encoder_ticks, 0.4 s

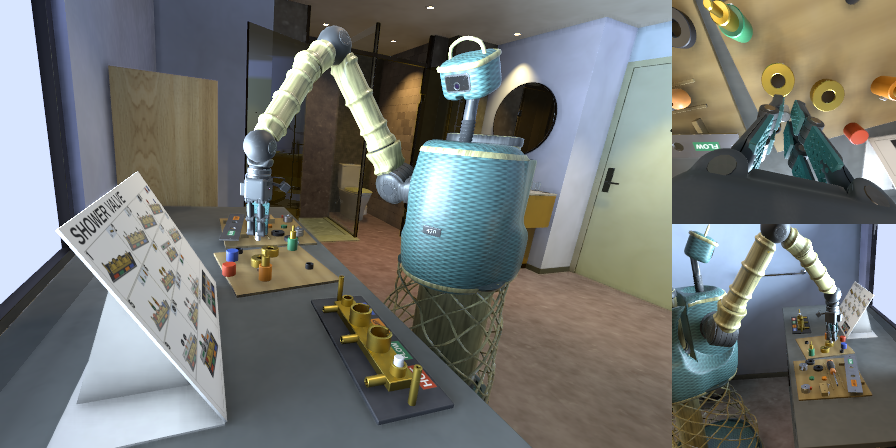R joints 158 21 0 118 -29 -43 71, 624 -337 90, -1 0 -100, 83 55 -1, 12. Torso joints 498. Base. Camera 1194 411 364, -75 -61 -25, -65 76 9
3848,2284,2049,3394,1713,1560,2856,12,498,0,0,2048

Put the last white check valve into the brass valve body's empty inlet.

3836,2213,2157,3381,1763,1537,2904,0,498,0,0,2048
